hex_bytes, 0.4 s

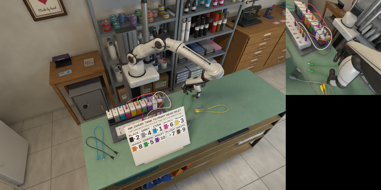R 304 924 840, 1 99 -14, -73 10 68, 17, tips 24 40 154, 24 94 157, 9 62 105, -14 57 94, -30 55 84. Base. Camera 1960, -5 73 69, 100 7 0

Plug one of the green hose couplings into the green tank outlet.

7C384AC22761AFF5E2DFE800800800800800800800800800800800800800800800800800800
